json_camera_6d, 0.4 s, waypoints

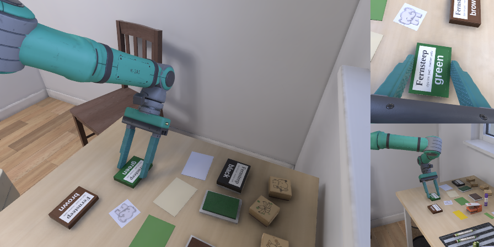R -151 129 657, -28 96 1, -89 -26 38, 67. Camera 1261, -1 -80 -59
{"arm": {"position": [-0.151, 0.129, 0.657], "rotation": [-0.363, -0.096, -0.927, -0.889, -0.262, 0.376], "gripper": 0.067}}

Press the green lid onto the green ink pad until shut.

{"arm": {"position": [-0.150, 0.128, 0.659], "rotation": [-0.363, -0.096, -0.927, -0.889, -0.262, 0.375], "gripper": 0.054}}
